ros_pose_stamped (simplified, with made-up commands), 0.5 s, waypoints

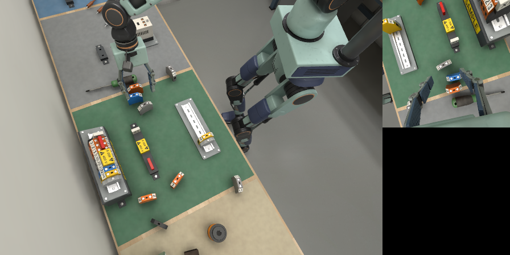R 616 152 97, -7 24 -97, 96 29 0, 80. Base. Camera 533 599 803, -12 -38 -92, -99 9 9
pose: {position: {x: 0.6162, y: 0.1520, z: 0.0966}, orientation: {x: -0.591, y: -0.797, z: -0.074, w: 0.101}}
gripper: {position: 0.0799}
base: {forward: 0.0000, left: 0.0000, turn_left: 0.000}

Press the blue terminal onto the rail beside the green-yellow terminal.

pose: {position: {x: 0.6480, y: 0.1310, z: 0.0946}, orientation: {x: -0.600, y: -0.796, z: -0.053, w: 0.065}}
